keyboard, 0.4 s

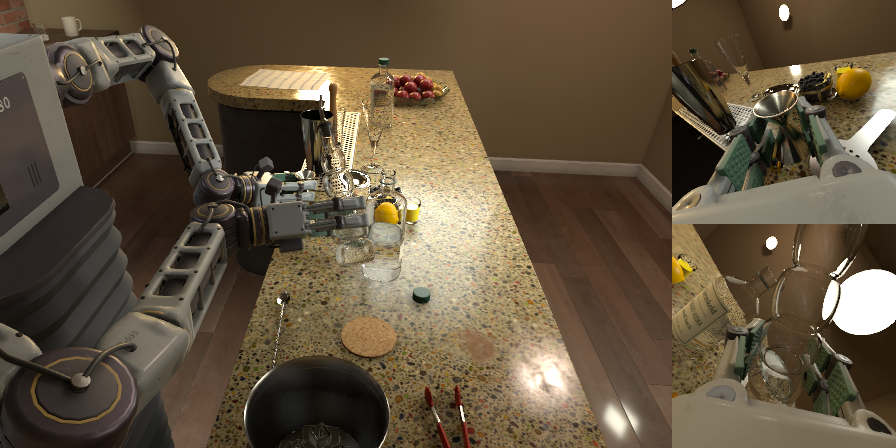R 32 441 738, 96 3 27, 22 -64 -73, 60. L -74 561 1075, 80 23 55, 57 1 -82, 38. Camera 644, 1 53 85, 100 -1 0

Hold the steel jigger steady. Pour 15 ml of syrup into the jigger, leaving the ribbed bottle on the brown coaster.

R> d14 r5 s29 i16 e3 j5 x10 L> d7 f2 w61 q8 x8
